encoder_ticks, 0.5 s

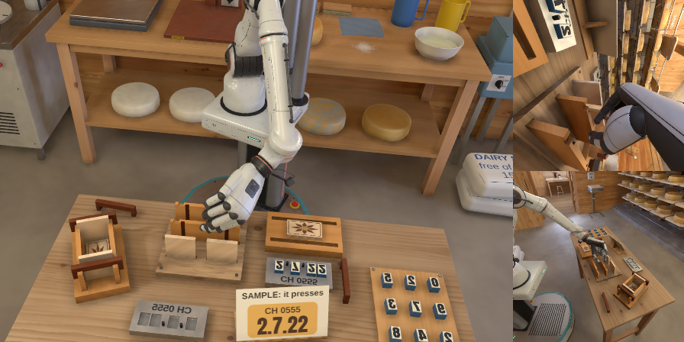R joints -39 26 114 -103 58 52, 631 183 100, 29 -71 -64, 93 37 0, 8, tips 21 45 177, 22 86 178, 9 62 106, -14 57 94, -30 56 85. Torso joints 520. Base. Camera 1403 645 1074, -69 -30 -66, -44 90 6
1608,2339,3345,872,2708,2643,8,21,45,177,22,86,178,9,62,106,-14,57,94,-30,56,85,520,0,0,2048

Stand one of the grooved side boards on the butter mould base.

1609,2358,3351,843,2702,2686,8,21,45,176,22,87,178,9,62,105,-14,57,94,-30,56,85,521,0,0,2048
